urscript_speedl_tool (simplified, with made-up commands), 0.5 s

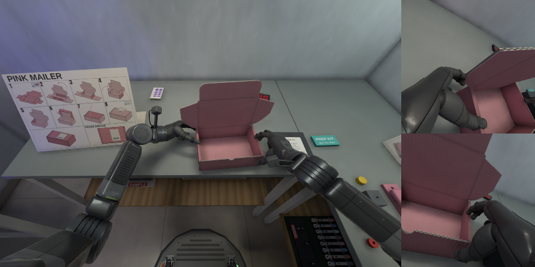R 214 528 335, -31 90 30, 11 -28 95, 80, tips 15 1 125, 25 97 125, 6 94 125, -10 40 66, -21 39 59. L -15 537 411, 91 37 -17, -4 -33 -94, 85, tips 22 5 124, 24 -95 126, 7 -95 125, -10 -40 66, -21 -39 59. Base. Head 0 50. Camera 1378, 0 79 62, 100 0 0

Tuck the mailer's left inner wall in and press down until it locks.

right: speedl(in_tool([0.006, 0.005, -0.018, 0.00, 0.00, 0.00]), a=5)
right: rq_move(63)
right: set_thumb([0.000, 0.000, 0.000])
right: set_index([-0.003, -0.012, 0.001])
right: set_middle([-0.001, -0.001, 0.002])
right: set_ring([0.000, 0.000, 0.000])
right: set_little([0.000, 0.000, 0.000])
left: speedl(in_tool([0.016, 0.005, -0.006, 0.01, -0.01, 0.00]), a=5)
left: rq_move(73)
left: set_thumb([-0.014, -0.010, -0.002])
left: set_index([0.000, 0.000, 0.000])
left: set_middle([0.000, 0.000, 0.000])
left: set_ring([0.000, 0.000, 0.000])
left: set_little([0.001, 0.000, 0.002])
set_base([0.000, 0.000, 0.000])
set_head([0.00, 0.00])
